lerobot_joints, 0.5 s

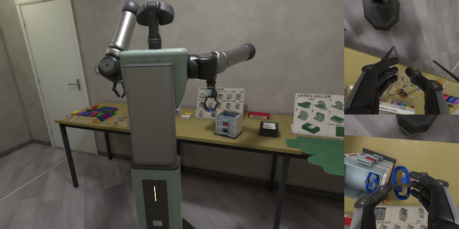R joints 104 48 -118 103 -71 5 60, 520 -292 193, 0 0 -100, 11 99 0, 40, tips 0 -29 145, 23 26 146, 0 29 147, -23 27 146. L joints 153 -16 146 133 31 27 80, 398 332 334, 0 1 -100, -1 100 1, 15, tips 0 17 144, 23 -15 146, 0 -16 146, -23 -15 146. Torso joints 831. Base. Camera -966 -206 659, 94 13 -32, 12 -99 -4
{"right_j1.pos": 103.9, "right_j2.pos": 48.1, "right_j3.pos": -117.6, "right_j4.pos": 102.7, "right_j5.pos": -71.2, "right_j6.pos": 4.9, "right_j7.pos": 59.7, "right_grip.pos": 32, "right_thumb_x.pos": 0.0, "right_thumb_y.pos": -28.8, "right_thumb_z.pos": 144.6, "right_index_x.pos": 23.0, "right_index_y.pos": 26.5, "right_index_z.pos": 146.2, "right_middle_x.pos": 0.0, "right_middle_y.pos": 29.0, "right_middle_z.pos": 146.7, "right_ring_x.pos": -23.0, "right_ring_y.pos": 27.0, "right_ring_z.pos": 146.5, "left_j1.pos": 153.0, "left_j2.pos": -15.9, "left_j3.pos": 146.3, "left_j4.pos": 133.0, "left_j5.pos": 30.5, "left_j6.pos": 27.0, "left_j7.pos": 79.9, "left_grip.pos": 12, "left_thumb_x.pos": 0.0, "left_thumb_y.pos": 17.5, "left_thumb_z.pos": 144.4, "left_index_x.pos": 23.0, "left_index_y.pos": -15.2, "left_index_z.pos": 146.3, "left_middle_x.pos": 0.0, "left_middle_y.pos": -15.6, "left_middle_z.pos": 146.2, "left_ring_x.pos": -23.0, "left_ring_y.pos": -15.3, "left_ring_z.pos": 146.3, "t1.pos": 831.2, "forward.pos": 0.0, "left.pos": 0.0, "turn_left.pos": 0.0}

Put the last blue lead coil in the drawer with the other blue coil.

{"right_j1.pos": 104.4, "right_j2.pos": 61.6, "right_j3.pos": -118.3, "right_j4.pos": 99.6, "right_j5.pos": -74.2, "right_j6.pos": 3.7, "right_j7.pos": 62.6, "right_grip.pos": 20, "right_thumb_x.pos": 0.0, "right_thumb_y.pos": -13.5, "right_thumb_z.pos": 140.4, "right_index_x.pos": 23.0, "right_index_y.pos": 19.7, "right_index_z.pos": 144.4, "right_middle_x.pos": 0.0, "right_middle_y.pos": 17.2, "right_middle_z.pos": 143.8, "right_ring_x.pos": -23.0, "right_ring_y.pos": 19.1, "right_ring_z.pos": 144.5, "left_j1.pos": 153.0, "left_j2.pos": -15.9, "left_j3.pos": 146.3, "left_j4.pos": 132.9, "left_j5.pos": 30.5, "left_j6.pos": 27.0, "left_j7.pos": 79.9, "left_grip.pos": 13, "left_thumb_x.pos": 0.0, "left_thumb_y.pos": 17.6, "left_thumb_z.pos": 144.3, "left_index_x.pos": 23.0, "left_index_y.pos": -15.3, "left_index_z.pos": 146.3, "left_middle_x.pos": 0.0, "left_middle_y.pos": -15.7, "left_middle_z.pos": 146.1, "left_ring_x.pos": -23.0, "left_ring_y.pos": -16.1, "left_ring_z.pos": 146.4, "t1.pos": 831.2, "forward.pos": 0.1, "left.pos": 0.0, "turn_left.pos": 0.0}
